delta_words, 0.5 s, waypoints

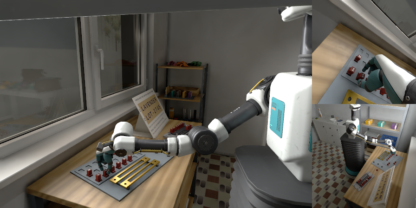R -217 501 771, 0 100 -1, -82 1 57, 16, tips 15 25 124, 15 67 126, 7 44 74, -10 41 66, -22 39 59. Base. Camera 544, 0 25 97, 100 -2 0

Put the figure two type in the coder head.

R down 9 away 1 close 12t500506501i501488500m500500500r500500500l500500500 B500500500
